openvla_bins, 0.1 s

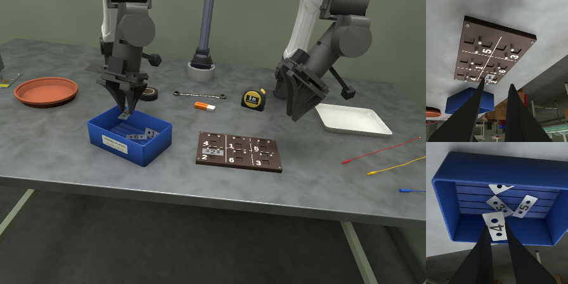R -196 -77 664, -23 93 28, 97 25 -5, 19. L 187 -64 668, -60 74 30, 16 47 -87, 28. Camera 1228, 11 -81 -58

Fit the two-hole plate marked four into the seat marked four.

134 128 129 129 118 120 47 128 128 128 128 128 128 94
